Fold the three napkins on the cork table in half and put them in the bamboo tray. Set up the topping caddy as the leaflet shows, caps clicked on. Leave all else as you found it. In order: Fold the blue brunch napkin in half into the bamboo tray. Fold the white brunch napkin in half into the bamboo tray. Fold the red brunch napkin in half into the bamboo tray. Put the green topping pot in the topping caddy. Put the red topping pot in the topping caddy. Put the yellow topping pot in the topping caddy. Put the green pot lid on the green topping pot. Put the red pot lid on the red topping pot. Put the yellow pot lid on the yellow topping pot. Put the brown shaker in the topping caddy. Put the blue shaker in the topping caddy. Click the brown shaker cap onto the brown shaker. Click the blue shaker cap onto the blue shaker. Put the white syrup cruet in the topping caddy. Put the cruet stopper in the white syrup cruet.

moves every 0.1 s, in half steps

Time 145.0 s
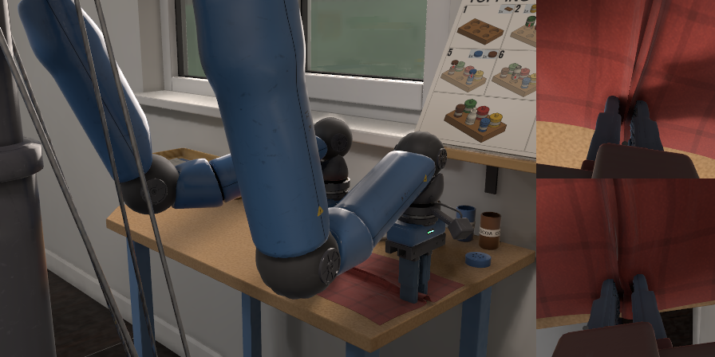C515 R556613486500600500573500568016e507571426 L526614523500600500427500432014e451567498

R501506501500500500492 L500506500500500500493
R501506501500500500492 L499508501500500500493
R503508500500500500494
R503506500500500500495 L499506501500500500495
hold
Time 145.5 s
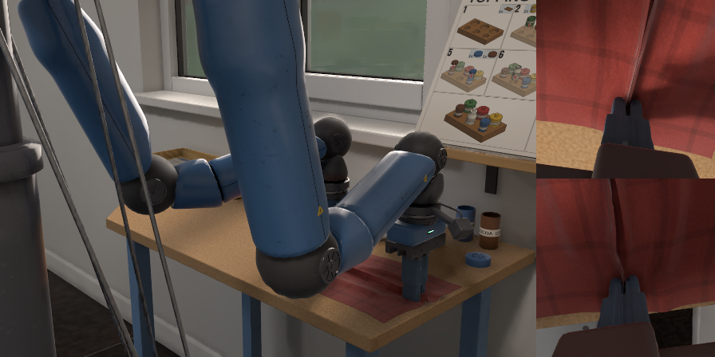C515 R557613486500600500573500568002e507571426 L526614522500600500427501432002e451568498

L500508503
hold
hold
L500506503
R501508501
hold
hold
R503506500
L500508503
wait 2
L500506503
hold
R501508501
L500508503
R503506500
hold
L500506503
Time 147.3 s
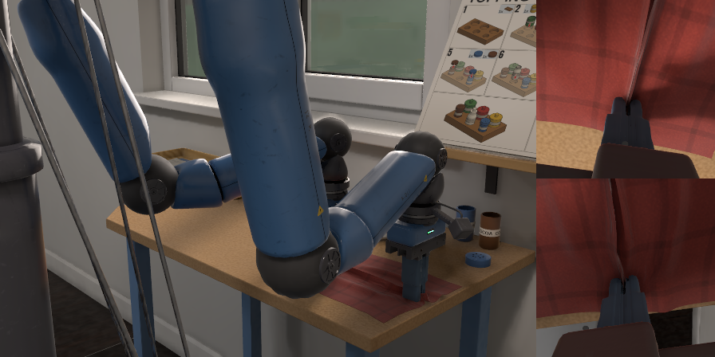C515 R557613486500600500573500568002e507571426 L526614522500600500427500432002e451567498

hold
hold
hold
R501508501 L500508503
hold
R503506500
L500506503
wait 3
L500508503
R501508501
hold
L500506503
R503506500
hold
